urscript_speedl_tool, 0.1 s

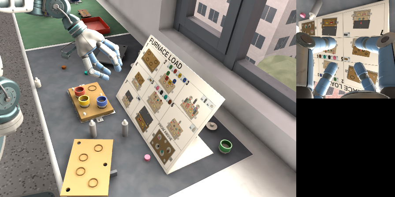R -100 478 718, 64 75 -18, 53 -27 80, 56, tips 0 -37 158, 37 0 157, 0 37 157, -37 0 157. Base. Camera 667, 4 64 76, 100 -6 0

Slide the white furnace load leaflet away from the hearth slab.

speedl(in_tool([-0.013, 0.048, 0.058, -0.07, -0.19, 0.02]), a=5)
rq_move(167)
set_thumb([0.000, 0.000, 0.000])
set_index([0.000, 0.000, 0.000])
set_middle([0.000, 0.000, 0.000])
set_ring([0.000, 0.000, 0.000])
set_base([0.000, 0.000, 0.00])
